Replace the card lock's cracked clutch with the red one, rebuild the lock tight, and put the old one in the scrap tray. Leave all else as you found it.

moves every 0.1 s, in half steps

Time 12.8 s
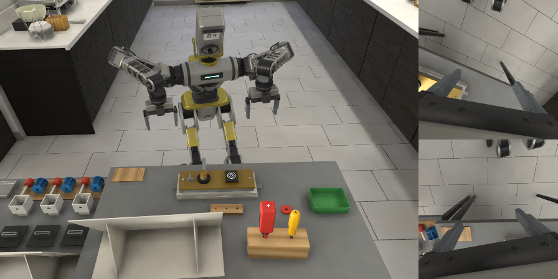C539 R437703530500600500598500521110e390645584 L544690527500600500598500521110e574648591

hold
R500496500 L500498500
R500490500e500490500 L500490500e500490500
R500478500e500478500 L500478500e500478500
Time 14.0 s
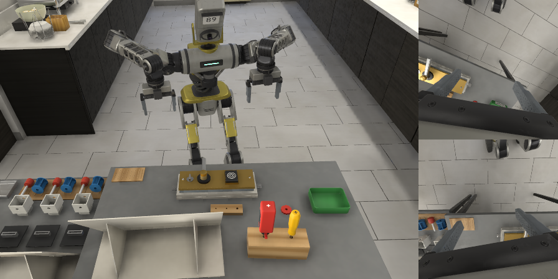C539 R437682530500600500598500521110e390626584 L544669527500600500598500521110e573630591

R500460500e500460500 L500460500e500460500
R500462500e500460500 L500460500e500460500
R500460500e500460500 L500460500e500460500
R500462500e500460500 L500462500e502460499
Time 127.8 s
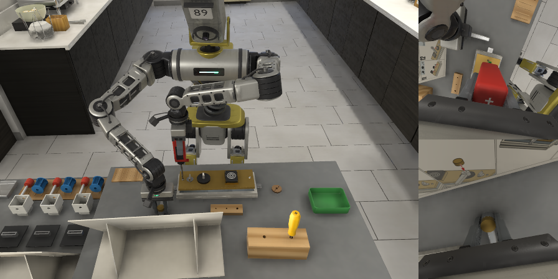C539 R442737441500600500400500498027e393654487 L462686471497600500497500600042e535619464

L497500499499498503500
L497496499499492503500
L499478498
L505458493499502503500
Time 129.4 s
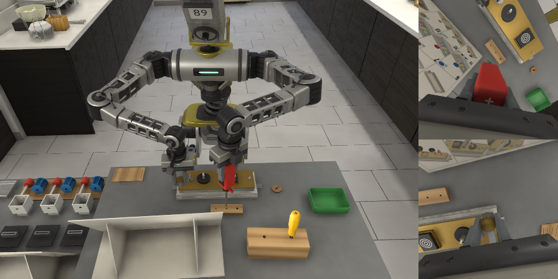C539 R463714457500600499400500494027e397644482 L505679426497600504583500556042e566624464

R578498561 L575498425500552500500
R575496559500496500500 L575498425500552500500
R562496548 L575500425499554498500
R545498534502498499500 L573500426497552499500
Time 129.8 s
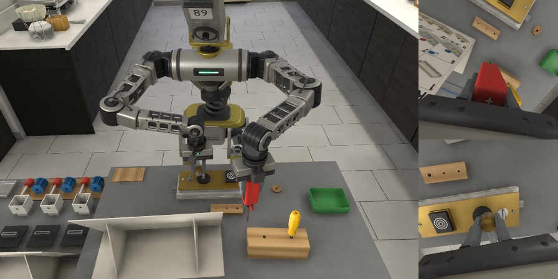C539 R479714468499600499400499492027e409646476 L522679409499600505598500520042e566627463

R523498519 L559498439497544499500
L543498455500532500500
L521498476499518498500
R500500500
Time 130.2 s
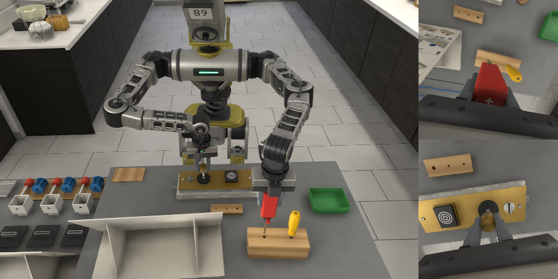C539 R482714471500600500400500492027e411646476 L532679398500600505600500496042e560628462

L500496500
hold
hold
hold
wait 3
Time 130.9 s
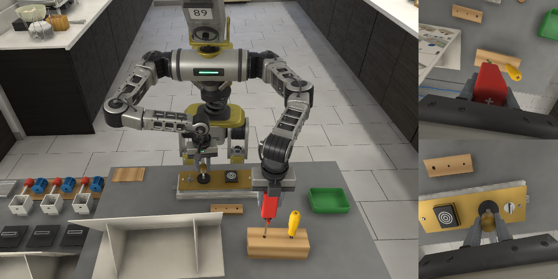C539 R482714471500600500400500492027e411647476 L532679398501600504600500495042e560628462

R498508501 L498510501
R497516499 L498522501
R497518499 L500528500
R498518501 L500528500
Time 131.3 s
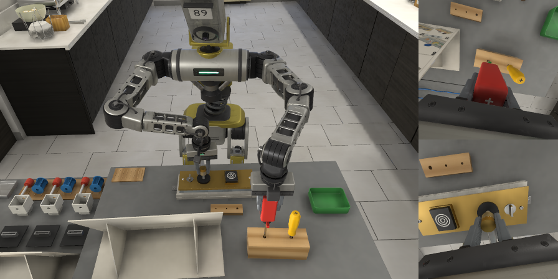C539 R482717471500600500400500492027e411648476 L532684398501600504600500495042e560630462

R498518501 L501534502
R500516500 L500538500
R500510500 L500540500
L498540501
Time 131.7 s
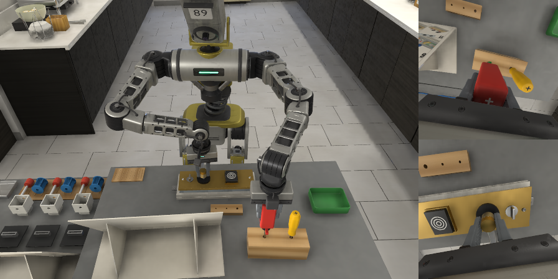C539 R482720471500600500400500492027e411650476 L532693398501600504600500495042e561634462

L498534501
R500498500 L500526500
L501514502
hold
